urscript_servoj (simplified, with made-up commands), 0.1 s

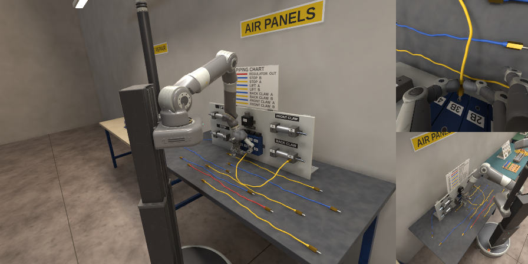R joints -44 64 17 98 -85 46 -29, 434 402 83, 34 -18 -92, -64 68 -36, 5, tips 0 -16 159, 30 96 176, 0 12 161, -30 95 176. Torso joints 985. Base. Camera 197 -926 701, -5 95 -31, 99 2 -10
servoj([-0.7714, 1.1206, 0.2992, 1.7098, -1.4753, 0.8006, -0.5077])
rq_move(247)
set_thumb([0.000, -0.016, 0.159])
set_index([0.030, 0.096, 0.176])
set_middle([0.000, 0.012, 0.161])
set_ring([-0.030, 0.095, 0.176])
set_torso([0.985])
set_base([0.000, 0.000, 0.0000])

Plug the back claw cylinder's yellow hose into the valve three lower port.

servoj([-0.7704, 1.1206, 0.3020, 1.7009, -1.4683, 0.8060, -0.5207])
rq_move(255)
set_thumb([0.000, 0.002, 0.147])
set_index([0.030, 0.095, 0.176])
set_middle([0.000, -0.016, 0.140])
set_ring([-0.030, 0.095, 0.177])
set_base([0.000, 0.000, 0.0005])
